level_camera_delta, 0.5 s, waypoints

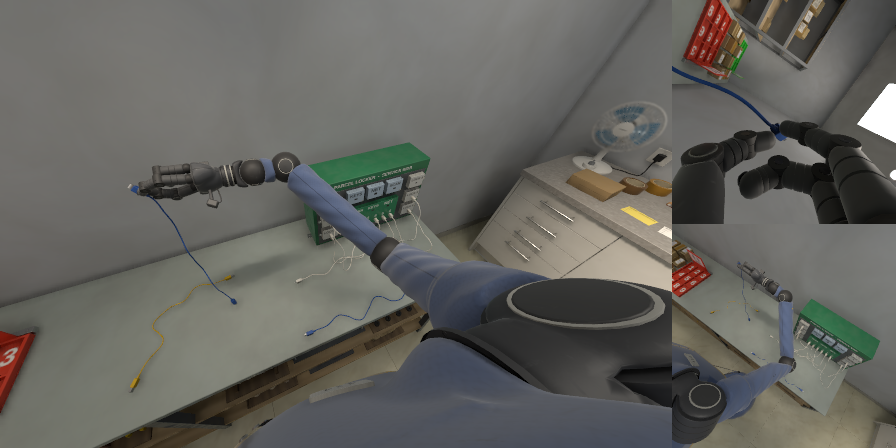R -478 348 448, -90 -12 -41, 29 -87 -39, 0, tips 0 -22 168, 15 4 173, -15 -25 119. Base. Head -24 47. Camera 926, 0 73 68, 100 0 0

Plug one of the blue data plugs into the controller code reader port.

R654615556462515494500t500511495i500484491m500500500 B500500500
